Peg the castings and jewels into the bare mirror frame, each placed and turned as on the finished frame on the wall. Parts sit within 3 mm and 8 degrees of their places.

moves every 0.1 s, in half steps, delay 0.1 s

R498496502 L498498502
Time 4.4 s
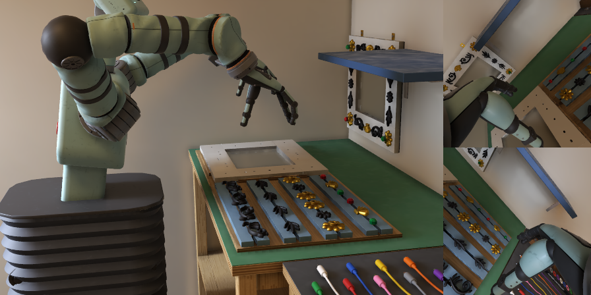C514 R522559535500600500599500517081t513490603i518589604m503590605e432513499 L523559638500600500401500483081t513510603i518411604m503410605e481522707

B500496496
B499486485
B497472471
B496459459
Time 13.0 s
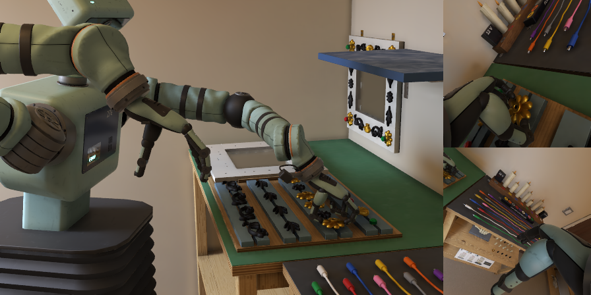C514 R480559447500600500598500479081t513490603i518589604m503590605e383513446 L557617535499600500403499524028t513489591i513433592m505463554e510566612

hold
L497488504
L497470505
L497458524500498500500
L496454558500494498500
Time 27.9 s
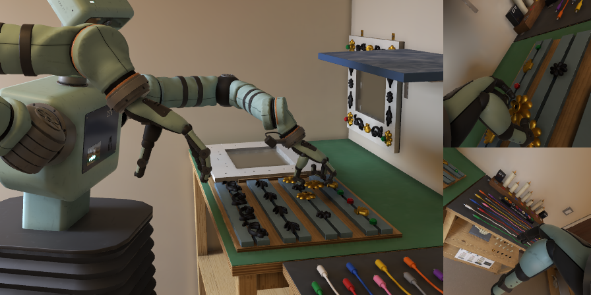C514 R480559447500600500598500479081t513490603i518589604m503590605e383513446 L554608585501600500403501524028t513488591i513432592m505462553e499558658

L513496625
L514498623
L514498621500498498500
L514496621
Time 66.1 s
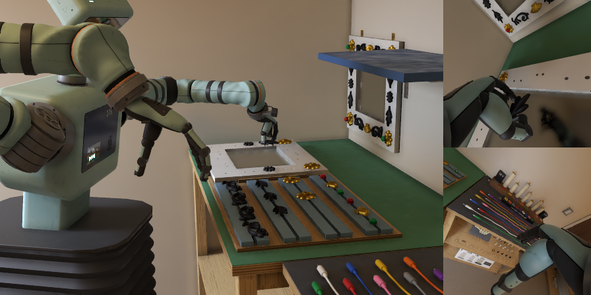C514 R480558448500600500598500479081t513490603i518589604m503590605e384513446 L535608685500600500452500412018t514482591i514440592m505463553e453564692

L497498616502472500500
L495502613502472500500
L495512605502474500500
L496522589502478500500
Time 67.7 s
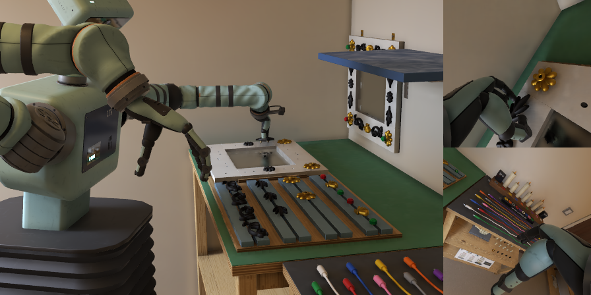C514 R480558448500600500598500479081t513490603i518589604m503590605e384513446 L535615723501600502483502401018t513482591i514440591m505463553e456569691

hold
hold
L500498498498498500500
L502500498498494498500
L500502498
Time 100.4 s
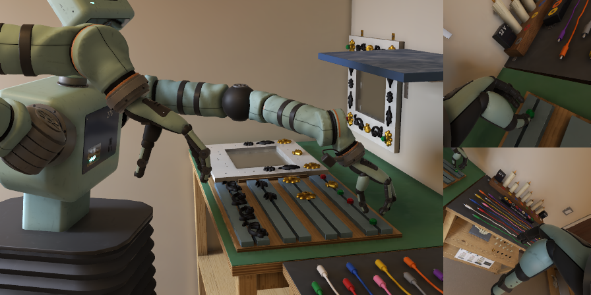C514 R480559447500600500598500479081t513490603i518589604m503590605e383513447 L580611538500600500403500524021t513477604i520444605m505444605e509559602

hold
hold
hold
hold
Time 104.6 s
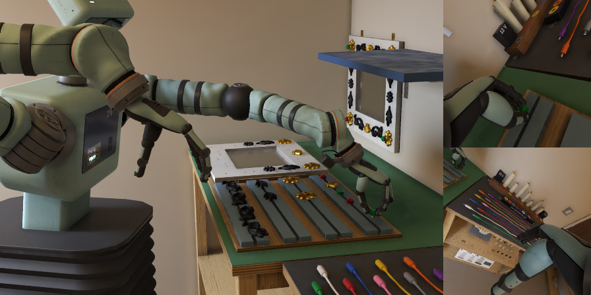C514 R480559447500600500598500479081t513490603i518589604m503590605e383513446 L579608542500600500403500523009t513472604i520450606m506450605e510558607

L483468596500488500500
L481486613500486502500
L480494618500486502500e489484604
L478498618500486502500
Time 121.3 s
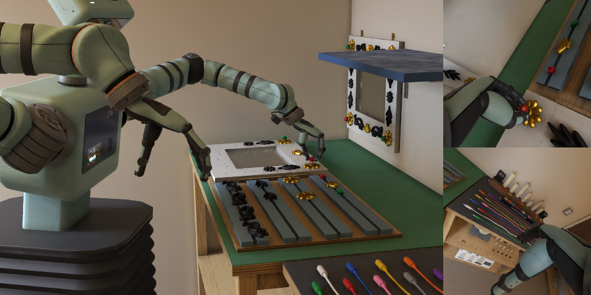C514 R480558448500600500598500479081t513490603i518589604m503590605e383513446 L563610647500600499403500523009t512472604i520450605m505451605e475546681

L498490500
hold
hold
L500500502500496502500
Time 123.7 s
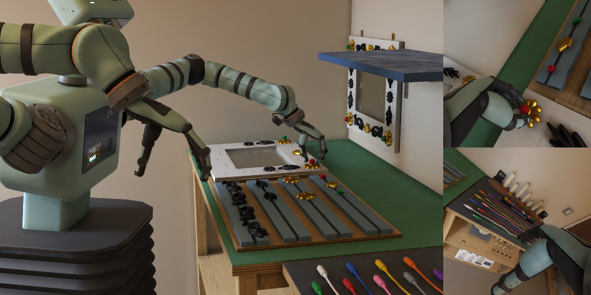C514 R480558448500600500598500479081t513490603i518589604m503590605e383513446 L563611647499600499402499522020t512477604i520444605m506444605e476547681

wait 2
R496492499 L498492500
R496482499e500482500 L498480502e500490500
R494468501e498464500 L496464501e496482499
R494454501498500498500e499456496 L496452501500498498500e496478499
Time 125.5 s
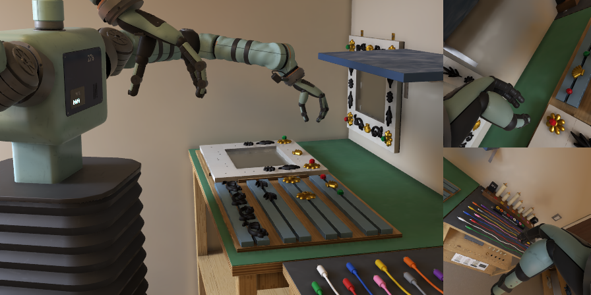C514 R480527448501600500598499479081t513490603i518589604m503590605e383487442 L563580648500600499402500521021t512477604i520444605m506444605e473527680

R498490500500500500500e503486495 Le503498495
Re504498499
hold
R498494500
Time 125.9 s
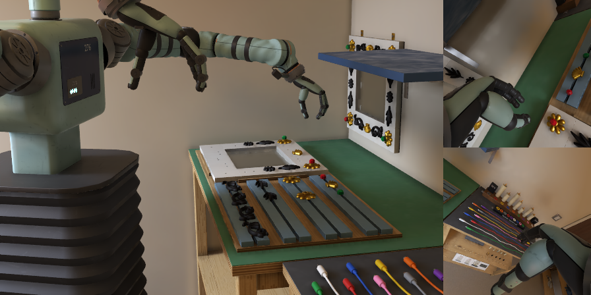C514 R480526448500600500598500479081t513490603i518589604m503590605e384483441 L563579647499600499402499521021t512477604i520444605m506444605e473526679

hold
hold
Lt500503500i499496501m500503498
Lt500513502i498485503m499513489
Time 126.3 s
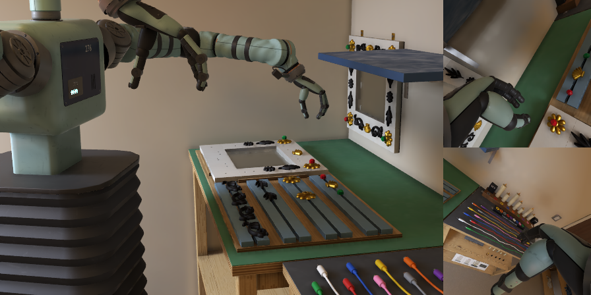C514 R480526448500600500598500479081t513490603i518589604m503590605e384483441 L563578647499600499402499521021t512478605i520443605m506444605e473526679

Lt500524501i497475501m499520474
Lt501528499i494473498m499515468
Lt500522497i495481496m501506473
Lt500512497i496491497m501502485
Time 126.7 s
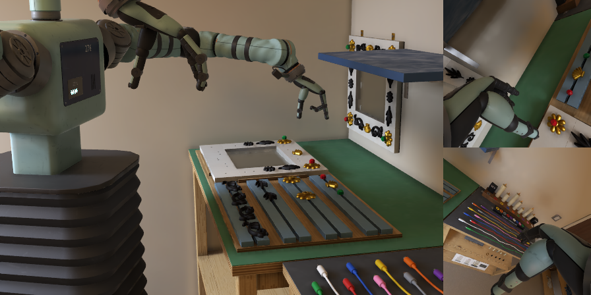C514 R480526448500600500598500479081t513490603i518589604m503590605e384483441 L563578647499600499402499521054t513505605i515414605m504463572e473526679

Lm501501493
Lm500500495
L496498499t500494501i500501500
L486504491500494500500t501491499i500507502
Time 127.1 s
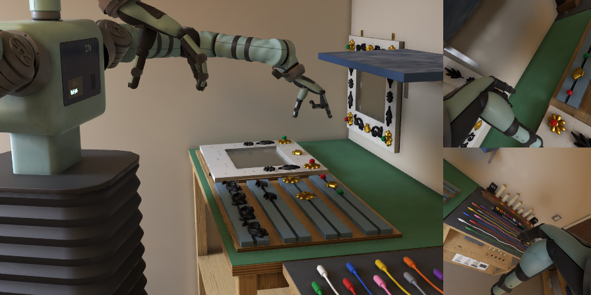C514 R480526448500600500598500479081t513490603i518589604m503590605e384483441 L563578647499600499402499521058t512509604i513412604m505464563e473526679

L471510480500488500500t501487494i500512495
L450520465500478498500t500487487i500515489
L432530452500470498500t500489488i500512486
L420536443500464500500t500489492i500509491
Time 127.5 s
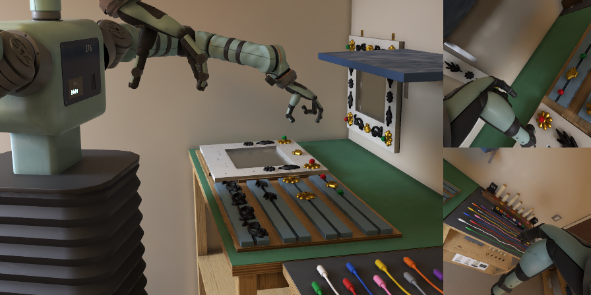C514 R480526448500600500598500479081t513490603i518589604m503590605e384483441 L553584640500600500400500505033t512492594i513429595m505463563e469525682

L413538437500460502500t500496497
L413540437500458500500t500499499
L413542435500458500500i500504500
L411544435500458502500t501497499
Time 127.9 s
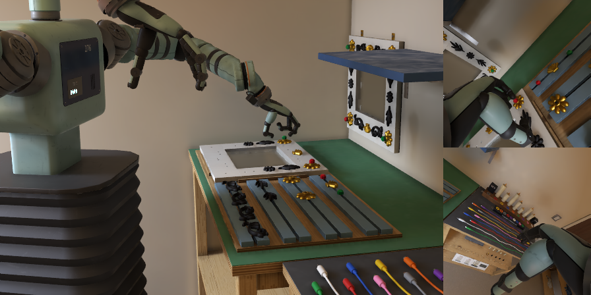C514 R480526447500600500598500479081t513490603i518589604m503590605e384483441 L536592628501600500402501478026t513488591i513434592m505463563e469528682

L411544437500456502500t500496499i500502499m500500499
L411542437500456500500t500499500i500501500m500500499
L415542438500460500500i500502499
L431540449502468502500t500499500i500504499m500500499
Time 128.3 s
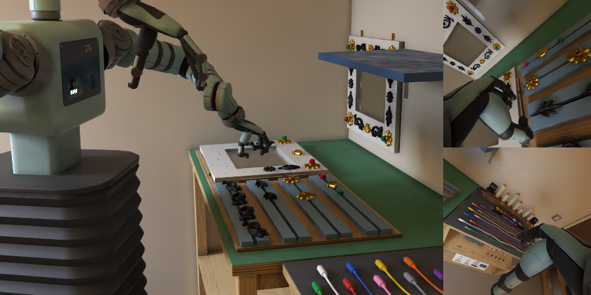C514 R480526447500600500598500479081t513490603i518589604m503590605e384483441 L515603613501600499416501445022t513486590i514438591m505463562e476545671

L451534461502478502500t501500500i500499500m500500501e503574456
L462530466500484500500t501499500m500500501e436648454
L469532481500486500500e399666453
L480536500500488500500i500499500e421602468
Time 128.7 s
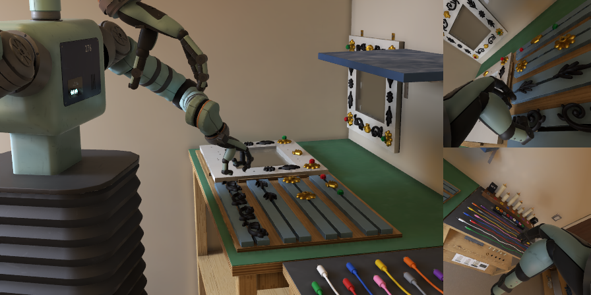C514 R480526447500600500598500479081t513490603i518589604m503590605e384483441 L507610606501600500424500435022t514485590i514437591m505463562e471563664

L491528502e462542484
L498512502
hold
hold
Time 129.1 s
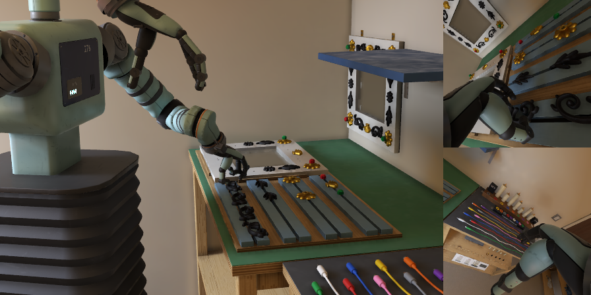C514 R480526447500600500598500479081t513490603i518589604m503590605e384484441 L505614606501600500426501433022t514484590i514437591m505463563e461577659

hold
hold
hold
hold
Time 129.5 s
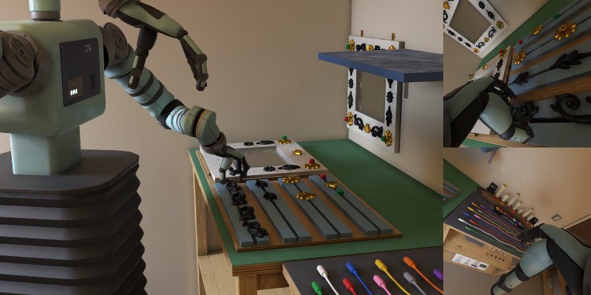C514 R480526447500600500598500479081t513490603i518589604m503590605e384483441 L505614606501600500426501433022t514484590i514437591m505463563e461577660

L499498504
hold
hold
L498498502
hold
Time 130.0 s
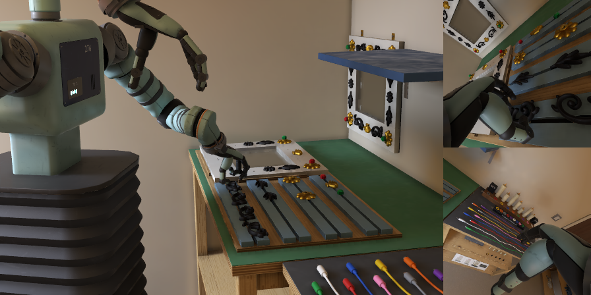C514 R480526447500600500598500479081t513490603i518589604m503590605e384484441 L505615606501600500426501433022t514484590i514437591m505463563e461576660

hold
L498506500502500498500
L498516500505500497500e490514488
L498518500e488516489
L498514500e491510494
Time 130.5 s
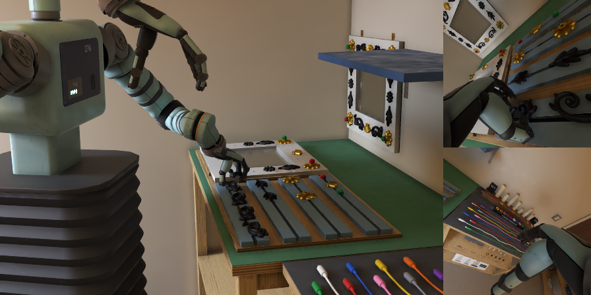C514 R480526447500600500598500479081t513490603i518589604m503590605e384484441 L505617606502600502426503433022t514484590i514437591m505463563e460578659

L500512502e493508496
L500510502e493506496
L498504502
hold
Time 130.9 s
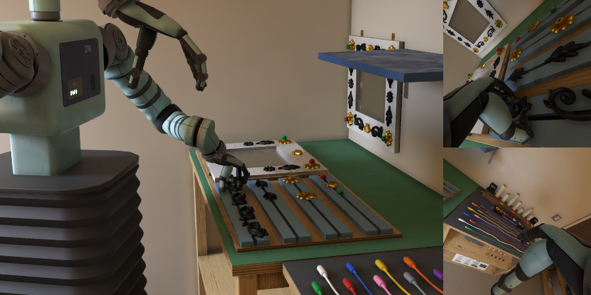C514 R480526447500600500598500479081t513490603i518589604m503590605e384484441 L505620606502600502426503433022t514484590i514437591m505463563e458580658

hold
Lt500498501i500502500
Lt500496501i500505500
hold
Lt500496501i500502501
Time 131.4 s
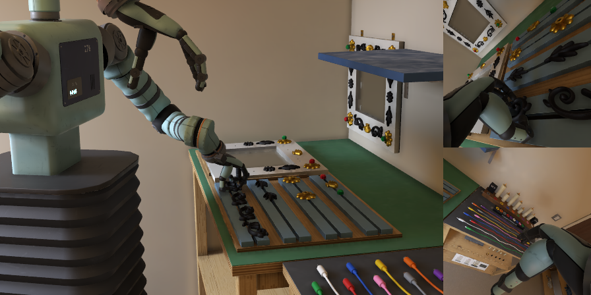C514 R480526447500600500598500479081t513490603i518589604m503590605e384484441 L505620606502600502426503433020t514484590i514439591m505463563e457580658

Lt500501501i500501500
Lt500496499i501505498m500500499
Lt501492498i502509496m500500497
Lt501489497i502512495
Lm500500497
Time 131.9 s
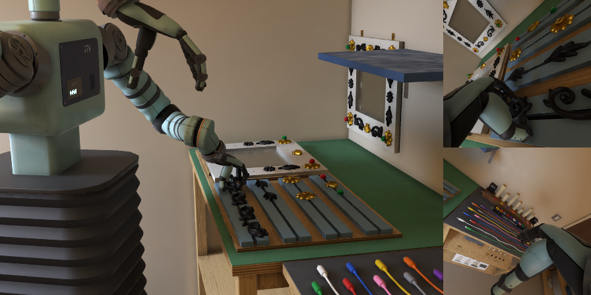C514 R480526447500600500598500479081t513490603i518589604m503590605e384484441 L505620606502600502426503433019t514483590i514439591m505463561e457580658

L501500504497498504500t501488497m500500497
L501498504493496507500e491508496
L502496502495496505500m500500497
L500496502e487512491
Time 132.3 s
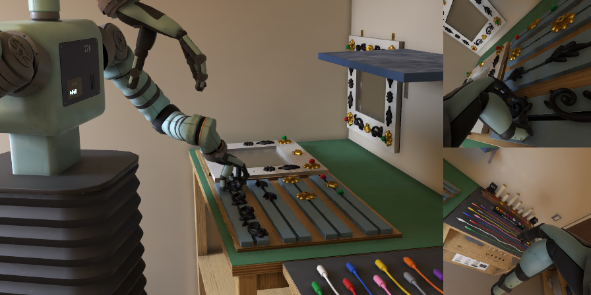C514 R480526447500600500598500479081t513490603i518589604m503590605e384484441 L505620606499600499427498431019t514483591i514440591m505463557e456581657

L498494502e486512491
L498492502m500500498e486512491
L498490502e486512491
L498490502e487512491
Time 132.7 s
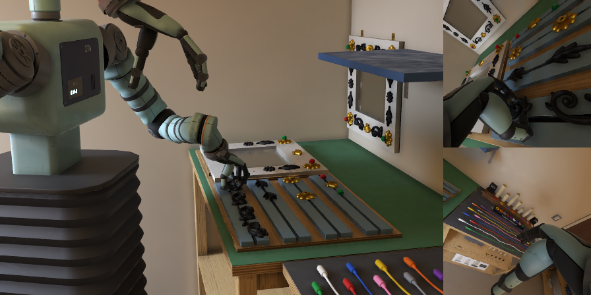C514 R480526447500600500598500479081t513490603i518589604m503590605e384483441 L505619606498600499428498431018t514483591i514440591m505463555e453584655

Lt501487496i502512496m500499498e493508493
L500496502
hold
Lt501495499i501504500
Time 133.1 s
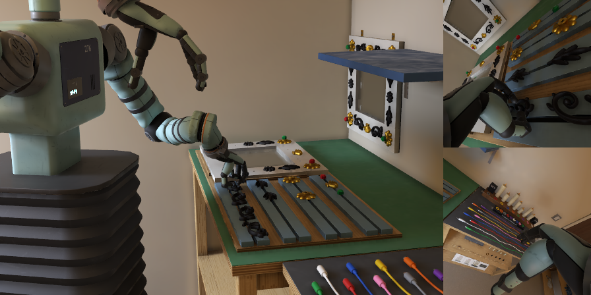C514 R480526447500600500598500479081t513490603i518589604m503590605e384484441 L505618606498600499428498431003t515472588i516451588m505462553e452585654

Lt500496499i500503500
Lt500505503i500500504m500501510
Lt499503503i499500504
Lt500500503i500501503
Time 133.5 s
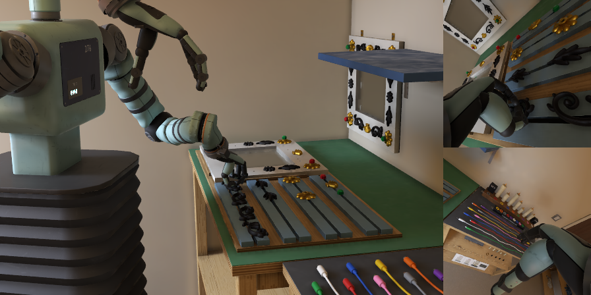C514 R480526447500600500598500479081t513490603i518589604m503590605e384484441 L506618606498600499428498431000t515469588i516453589m505463555e452585654

Lt500497501i500503502
Lt500496501i500503501
L496506501500502500500t500495500
L494510501502504498500i500502500e491502502
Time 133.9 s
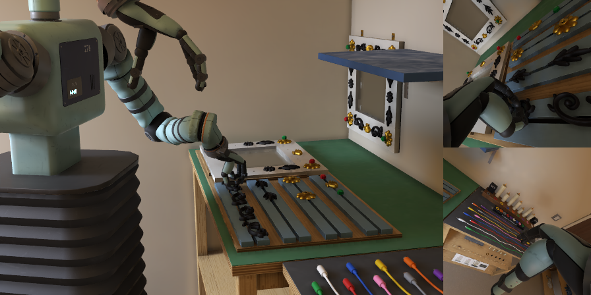C514 R480526447500600500598500479081t513490603i518589604m503590605e384484441 L506617606499600499428499431000t515468590i516456591m505463562e452585655

L494512501498502502500t500497501e488506500
L494516501493500507500t500503501i499494502e491504502
L496516501t500511501i498487502e495502503
Lt499519502i497479502e498500502
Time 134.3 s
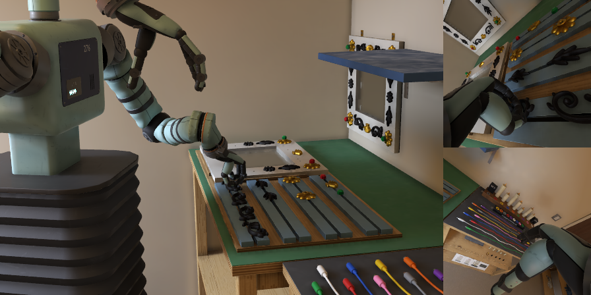C514 R480526447500600500598500479081t513490603i518589604m503590605e384484441 L505618606498600497427496432000t515466589i516456589m505463562e451586654

Lt499526501i497475502
Lt499525501i497473501
Li497479500
Lt500501500i499498501
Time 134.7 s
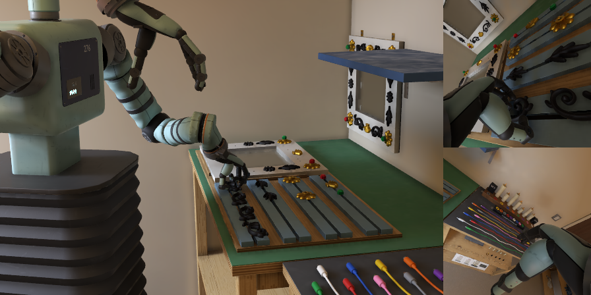C514 R480526447500600500598500479081t513490603i518589604m503590605e384484441 L505620606497600497427496432032t514490591i513429590m505463563e450585655

L496494499503500496500t501497499i501508501
L496488499506500493500t500497499i501508501e488512487
L498482502505500495500t500495500i501507501e483516482
L498480502t500495500i500505501e483514482
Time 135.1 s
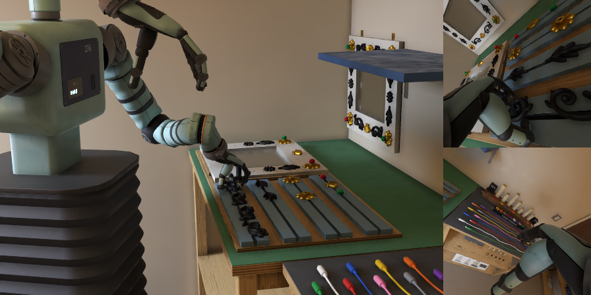C514 R480526447500600500598500479081t513490603i518589604m503590605e384484441 L505618606499600499427499432029t514489590i513432591m505463563e448588652

L500480502t500497500i500501500e485512483
L500484502t500496499i500504499m500500499e487512483
L498490502t500499500i500502500m500501500
Lt500499500i501505500m500500499
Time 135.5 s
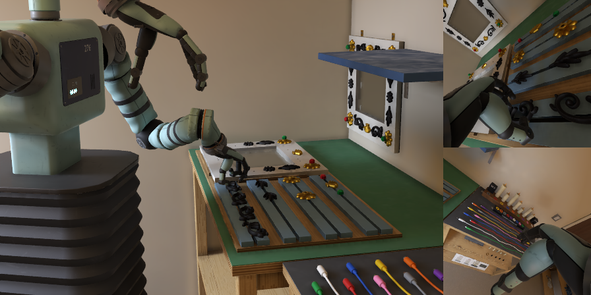C514 R480526447500600500598500479081t513490603i518589604m503590605e384483441 L505615606500600500427500432023t513485590i513436591m505463562e446589649

Lt500502500i500500501m500500501
Lt500501500i500499500
hold
Lt500499500
Lm500500499
L500506502502500498500
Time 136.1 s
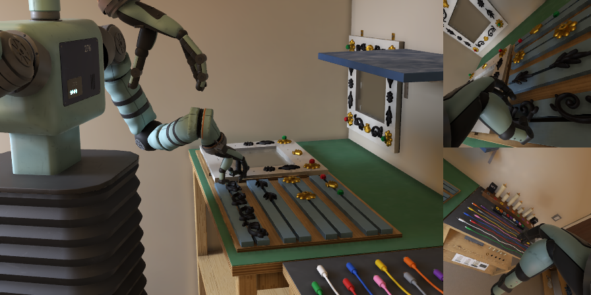C514 R480526447500600500598500479081t513490603i518589604m503590605e384483441 L505615606500600500427500432021t513484590i514437591m505463563e446590649

L500514502503500496500e499498504
L500516502e495500503
L500516502e495502503
L498514502
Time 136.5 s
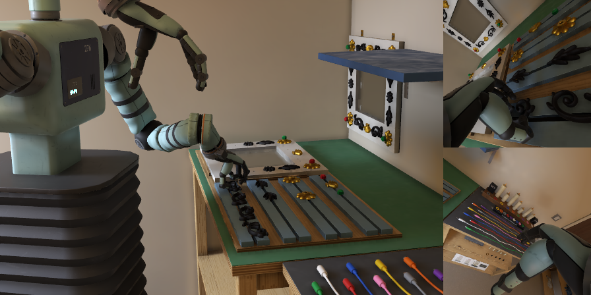C514 R480526447500600500598500479081t513490603i518589604m503590605e384483441 L505619606501600501427502432021t513484590i514437591m505463562e445590650

L498510502
hold
Lt500501501
L500504502
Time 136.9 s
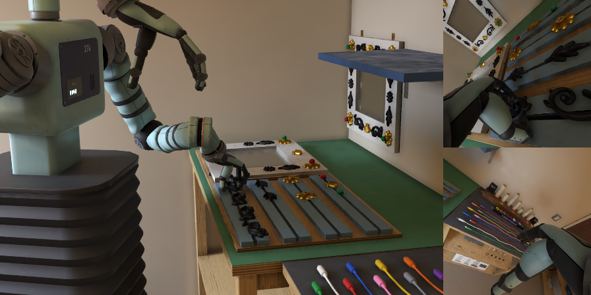C514 R480526447500600500598500479081t513490603i518589604m503590605e384484441 L505620606501600501427502432021t513484590i514437591m505463562e445590650

Lt501496501i500505500
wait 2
Lt500500501i500500501
Lt501497500i501504499
Lt501492498i501508497m500500497
Lt501489498i502512496
hold
L500502502500500502500t501488497m500500497
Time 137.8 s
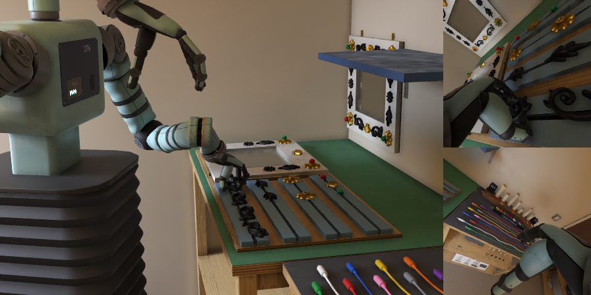C514 R480526447500600500598500479081t513490603i518589604m503590605e384484441 L505620606501600501427502432019t513483590i514439591m505463560e445590650

L502500502495498505500
L502500502493498507500m500500497
L500498502497498504500
L500496502m500500498
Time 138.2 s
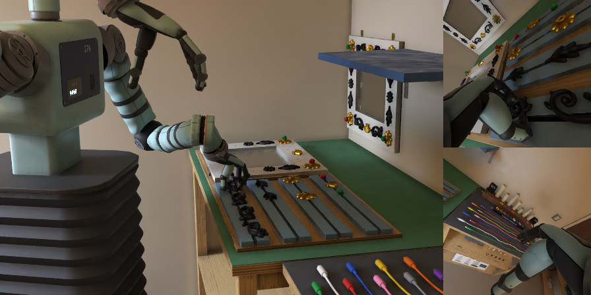C514 R480526447500600500598500479081t513490603i518589604m503590605e384484441 L505620606498600498427497431019t513483591i514440591m505463557e445590649

L500494502
L498492502m500500498
L498490502
L500490502
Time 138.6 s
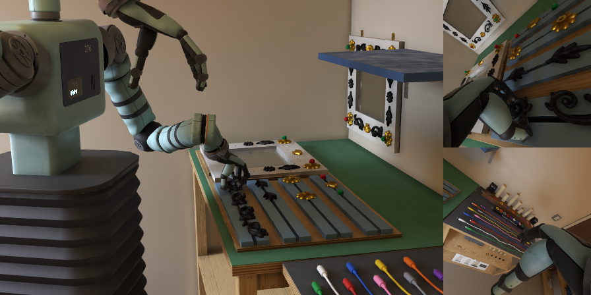C514 R480526447500600500598500479081t513490603i518589604m503590605e384484441 L506619606498600498428497431018t513483591i514440592m505463555e445591649

Lm500499499
L498496502
hold
hold
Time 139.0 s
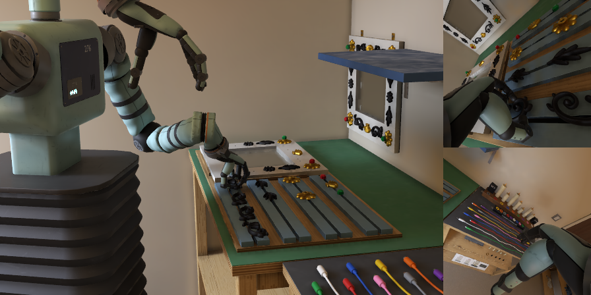C514 R480526447500600500598500479081t513490603i518589604m503590605e384484441 L506618606498600498428497431019t513483591i514440592m505463553e445591648

L500480502
L501462506
L512454531e490508488
L527454559
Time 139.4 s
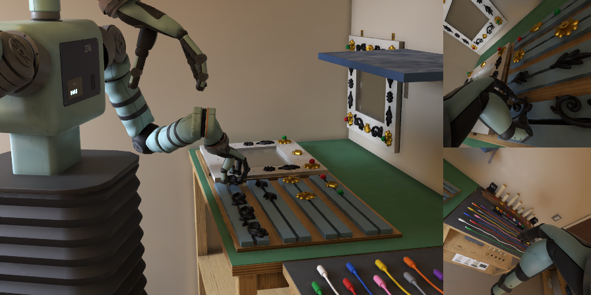C514 R480526447500600500598500479081t513490603i518589604m503590605e384484441 L506613607498600498427497431019t513483591i514440592m505462553e443592645

L538470583
L547486599500500498500e521450590
L550494604e519438598
L550496604e512438584
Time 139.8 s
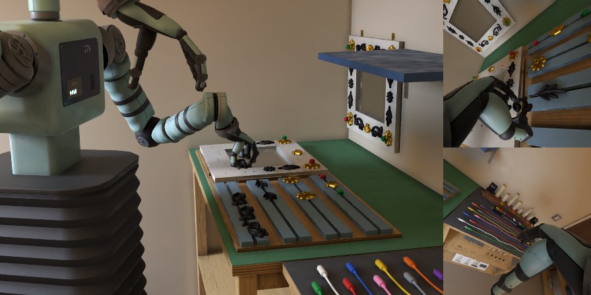C514 R480526447500600500598500479081t513490603i518589604m503590605e384484441 L514608623498600498428497431019t513483591i514440592m505462553e446586656

L550496604500500498500e505442568
L549496602e503446558
L547496601
L549496602500500498500
